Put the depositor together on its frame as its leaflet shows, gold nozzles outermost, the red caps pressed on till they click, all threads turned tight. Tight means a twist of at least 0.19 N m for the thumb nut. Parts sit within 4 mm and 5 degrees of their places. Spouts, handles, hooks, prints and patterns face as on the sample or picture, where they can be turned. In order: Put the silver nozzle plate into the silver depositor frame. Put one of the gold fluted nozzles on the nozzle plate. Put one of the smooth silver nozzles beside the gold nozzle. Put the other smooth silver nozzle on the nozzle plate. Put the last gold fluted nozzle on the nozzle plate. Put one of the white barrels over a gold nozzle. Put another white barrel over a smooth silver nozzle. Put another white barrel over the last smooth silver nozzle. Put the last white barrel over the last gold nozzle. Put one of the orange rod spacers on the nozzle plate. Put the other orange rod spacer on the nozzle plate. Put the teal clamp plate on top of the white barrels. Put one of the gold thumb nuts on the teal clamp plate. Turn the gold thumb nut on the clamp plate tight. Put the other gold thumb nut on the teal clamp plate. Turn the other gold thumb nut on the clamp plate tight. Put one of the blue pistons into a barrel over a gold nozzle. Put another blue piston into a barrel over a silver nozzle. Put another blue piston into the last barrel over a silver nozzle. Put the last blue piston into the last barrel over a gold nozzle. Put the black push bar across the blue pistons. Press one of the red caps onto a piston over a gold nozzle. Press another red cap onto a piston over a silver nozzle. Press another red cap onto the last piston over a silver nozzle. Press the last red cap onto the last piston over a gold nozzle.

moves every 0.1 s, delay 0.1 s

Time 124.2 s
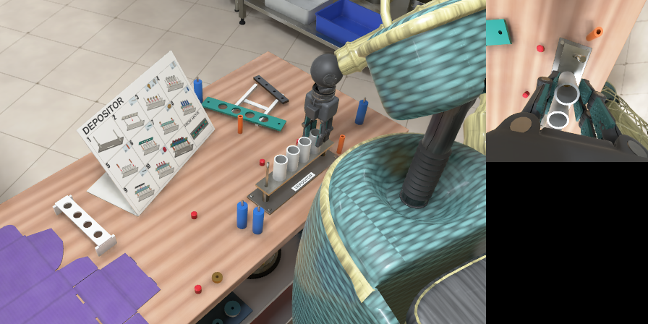C546 R563740517500600501571500430052e666619514

hold
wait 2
R500492500
R499483500
R496475501e505492494
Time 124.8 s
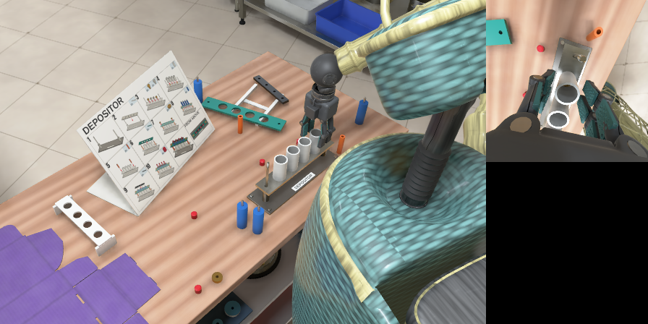C546 R563738517500600501571500430053e667617513

R492474504500500500482
R479481514
R466491521
R458500526e457501514
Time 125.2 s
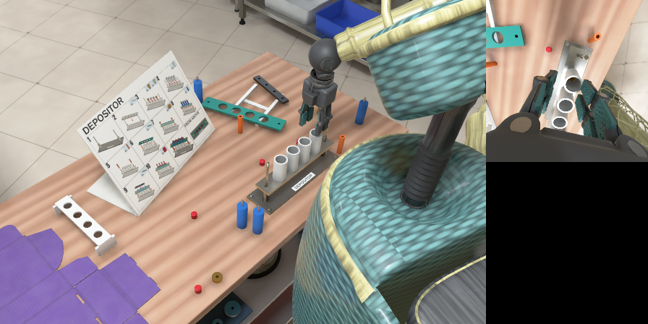C546 R557728521500600501571501430034e660613513

R456505527e456506515
R457508527e455508514
R457509527e456510513
R457511527e456512512
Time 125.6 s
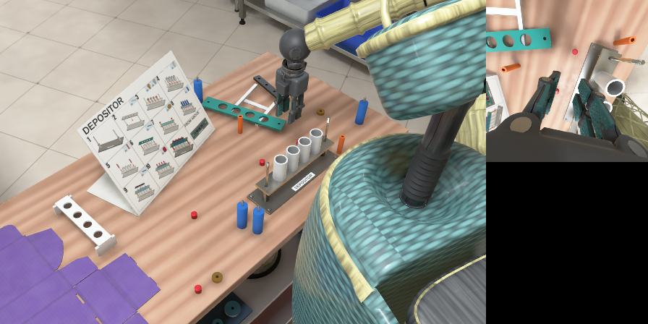C546 R538731533500600500571500430034e641617520

R457512527e457514511
R457513527e457517510
R458515527e458518508
R462517525e461520507
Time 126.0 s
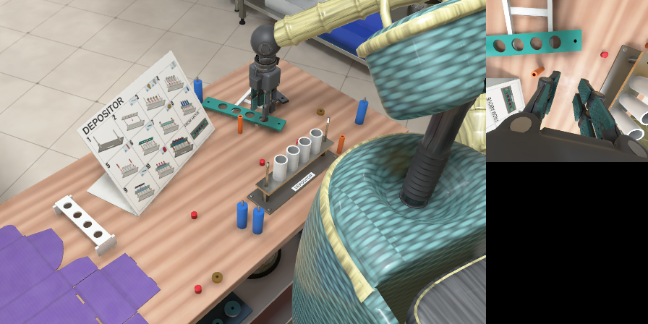C546 R519736545500600500571500430034e622624524

R467518521
R477517514
R488514508
R496507504
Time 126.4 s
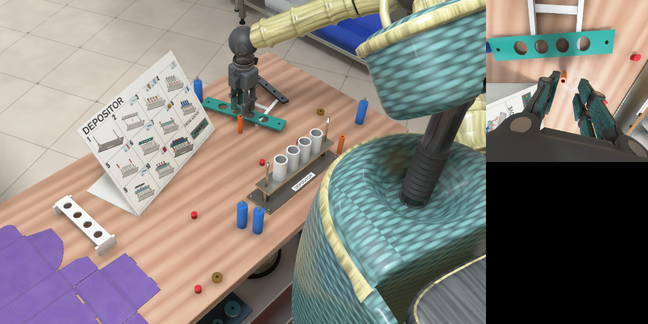C546 R507744553500600500571500430034e610631526

R500502500500500500500
hold
hold
R500508500
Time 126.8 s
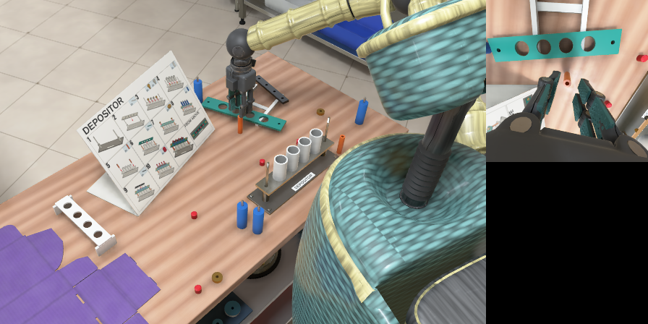C546 R507745553500600500571500430034e610631526

R500516499
R499522499e497514504
R499523500
R500520500
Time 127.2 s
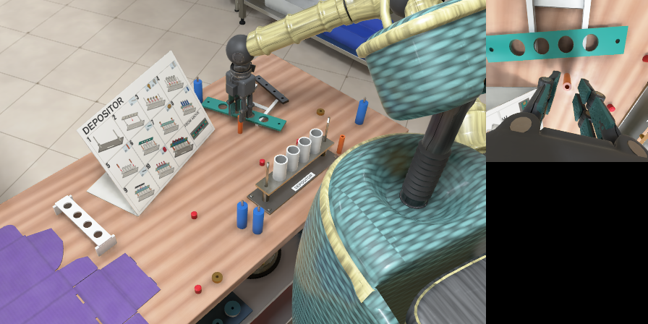C546 R506752553500600500571500430034e608636528

R500513500
R500505499
hold
hold
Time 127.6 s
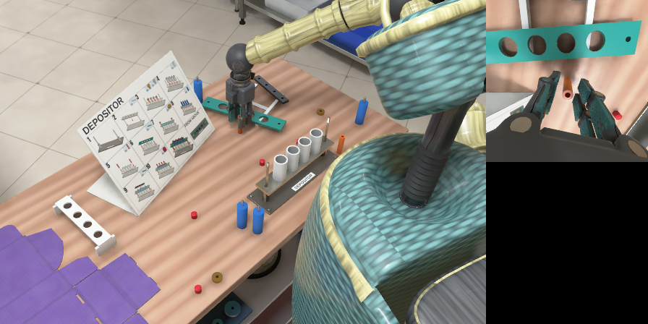C546 R506757553500600500571500430034e607637528

R500500500500500500465
hold
hold
hold
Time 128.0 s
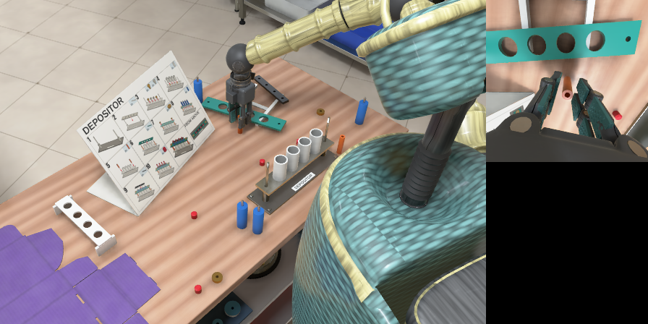C546 R507757553500600500571500430012e607638528

hold
hold
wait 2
R500491500
R500482499
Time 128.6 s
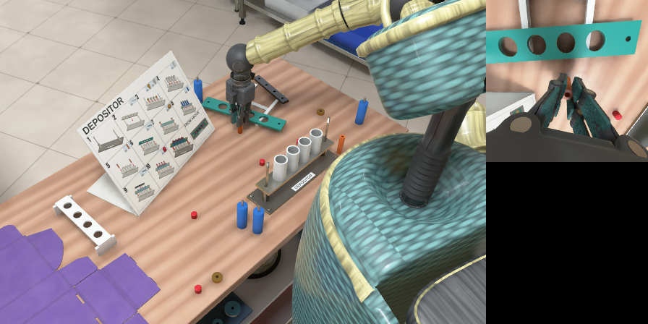C546 R507756553500600500571500430012e608637528

R501474496
R502471491e511484496
R505472478
R508474465
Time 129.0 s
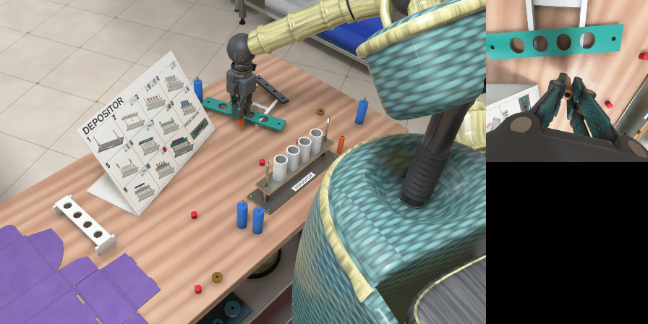C546 R508745548500600500571500430012e612629526

R510474457e515473491
R510474453e516475491
R511475452499500500500e514474490
R511476452e513475490
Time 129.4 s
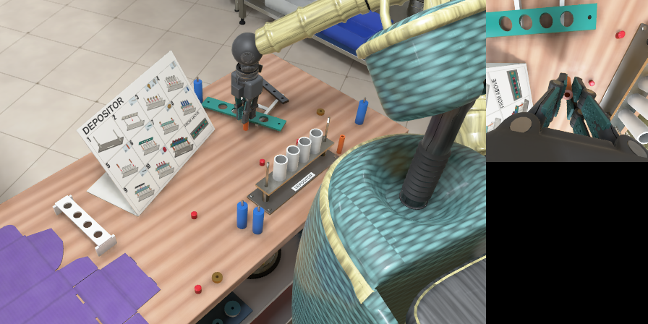C546 R512733529500600501571501430012e618617521

R511476451e512476489
R511477451e510477488
R511477452e509478488
R512477452e508478488
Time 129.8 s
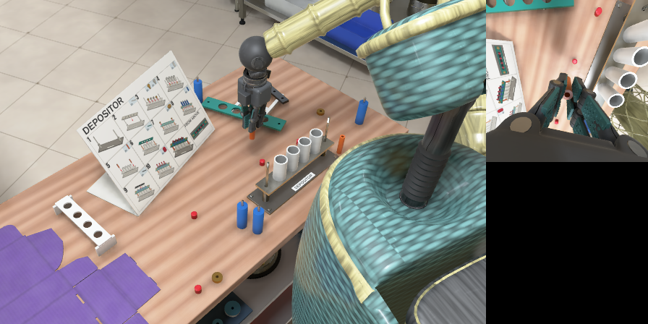C546 R517723508500600501571501430011e622607516

R512477451e506478487
R511478451e505478486
R510479453e504480487
R509481458e503482488
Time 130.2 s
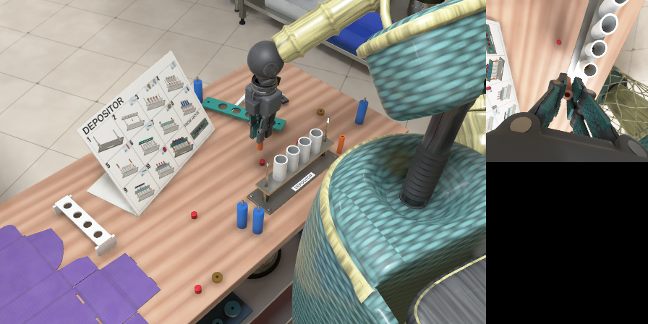C546 R522713487500600501571501430011e625597510

R507487468e501487491
R505493478e500492494
R502497490e500497498
hold
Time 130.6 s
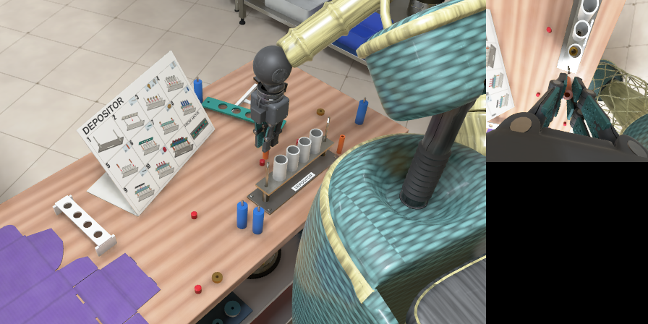C546 R524710477500600500571500430011e625592507

R500500500
hold
R500500500
R503503503501500500500
R505508506
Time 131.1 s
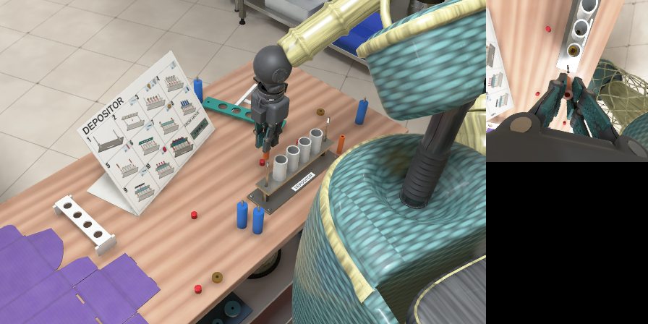C546 R524710477500600500571500430011e625593507

R505512505
R502515502
R500514500
R500512499e495506504
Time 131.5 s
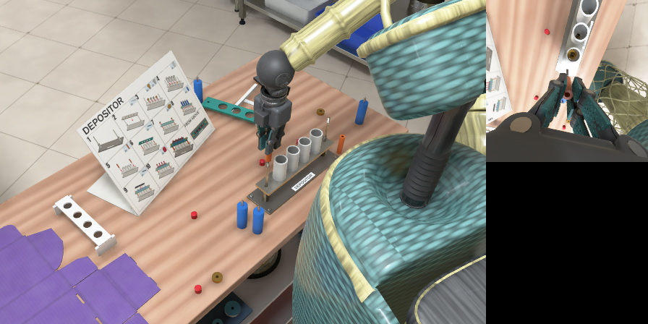C546 R526715479500600501571500430011e624594508

R500510499e495507505
R500511500
R500510500
R500509499
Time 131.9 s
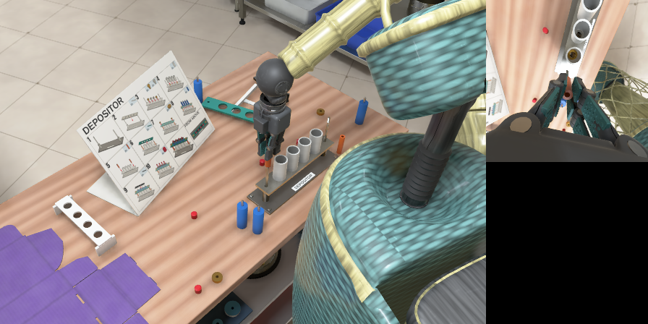C546 R526720479500600501571500430012e622597510

R500505500
hold
hold
hold
